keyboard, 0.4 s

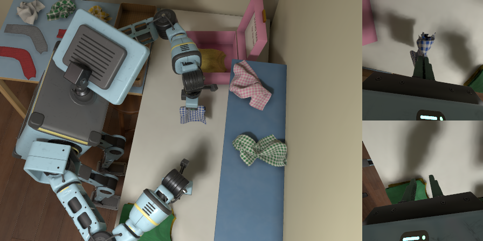R -23 1435 408, 3 98 17, 99 0 -13, 33. L 37 1416 758, 1 100 0, -8 0 -100, 3. Base. Camera 2399, -1 90 44, 100 1 0

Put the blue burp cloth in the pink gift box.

L> d11 r11 w28 q1 z2
